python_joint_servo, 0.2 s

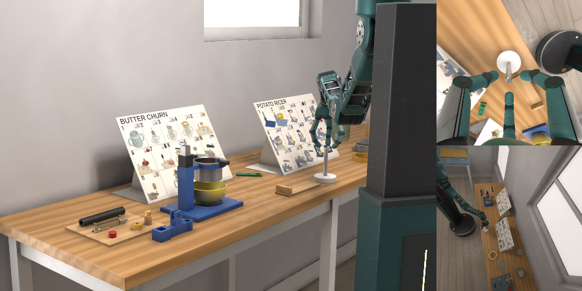R joints 10 42 69 -13 -73 -161, 644 -121 142, -1 0 -100, -87 49 0, 46, tips 0 -31 153, 27 16 153, -27 16 153. Torso joints 768. Base. Camera -1232 725 567, 95 -22 -21, -23 -97 0
arm.servo_j([0.170, 0.734, 1.203, -0.231, -1.281, -2.805])
arm.gripper.move(0.046)
arm.move_thumb(0.000, -0.031, 0.153)
arm.move_index(0.027, 0.016, 0.153)
arm.move_middle(-0.027, 0.016, 0.153)
torso.move(0.768)
base.move(0.000, 0.000, 0.000)

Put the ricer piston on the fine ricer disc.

arm.servo_j([0.165, 0.711, 1.131, -0.242, -1.188, -2.778])
arm.move_middle(-0.027, 0.015, 0.153)
